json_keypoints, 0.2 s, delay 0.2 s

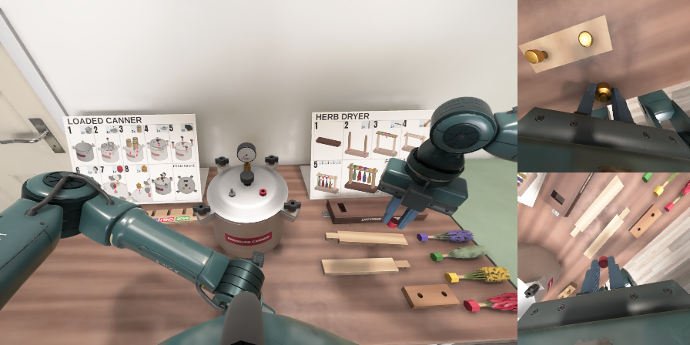R 354 -292 223, 1 -1 -100, -60 -80 1, 16. L 242 16 24, 0 0 -100, -57 -82 0, 29. Base. Camera 113 -4 567, 76 -4 -65, -6 -100 0
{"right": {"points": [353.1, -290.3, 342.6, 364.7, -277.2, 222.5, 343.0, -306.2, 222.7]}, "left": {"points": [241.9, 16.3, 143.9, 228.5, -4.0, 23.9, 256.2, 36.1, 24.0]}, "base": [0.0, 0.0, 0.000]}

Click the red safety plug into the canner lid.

{"right": {"points": [396.8, -193.4, 373.8, 402.2, -185.2, 253.8, 393.0, -203.2, 253.9]}, "left": {"points": [242.0, 16.3, 141.3, 236.6, 7.5, 21.3, 248.4, 24.8, 21.3]}, "base": [-0.1, 0.1, 0.000]}
